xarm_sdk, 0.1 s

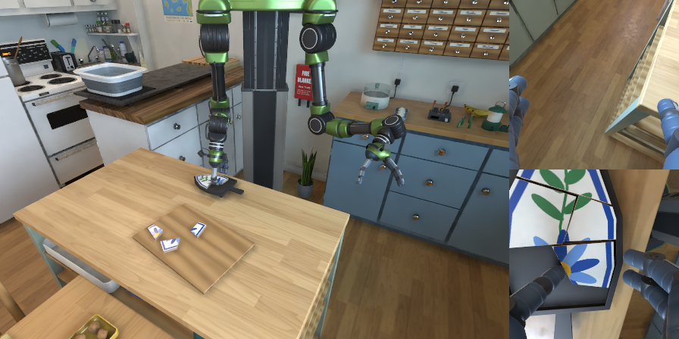R 383 -197 904, -18 5 -98, -95 25 19, 58, tips 0 -38 145, 12 37 146, -12 36 146. L 538 425 988, 75 -4 -66, -9 -99 -5, 126, tips 0 75 145, 12 -74 147, -12 -74 147. Base. Camera 1424 -29 1591, -85 -1 -53, -2 100 0
right.set_servo_cartesian([383.2, -197.3, 903.7, 169.0, 0.3, -105.0])
right.set_gripper_position(389)
right.move_thumb(0.0, -37.9, 145.1)
right.move_index(11.5, 37.3, 146.4)
right.move_middle(-11.5, 36.5, 146.4)
left.set_servo_cartesian([537.6, 425.0, 987.9, -176.0, -49.0, -8.4])
left.set_gripper_position(850)
left.move_thumb(0.0, 75.2, 145.4)
left.move_index(11.5, -74.1, 146.5)
left.move_middle(-11.5, -74.1, 146.5)
base.move(0.0, 0.0, 0.0)

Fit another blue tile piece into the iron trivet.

right.set_servo_cartesian([379.3, -196.4, 903.3, 168.9, 0.3, -105.0])
right.set_gripper_position(384)
right.move_thumb(0.0, -37.8, 145.1)
right.move_index(11.5, 37.8, 146.4)
right.move_middle(-11.5, 36.0, 146.6)
left.set_servo_cartesian([537.7, 424.9, 987.9, -176.1, -48.9, -8.3])
base.move(0.1, 0.1, 0.0)
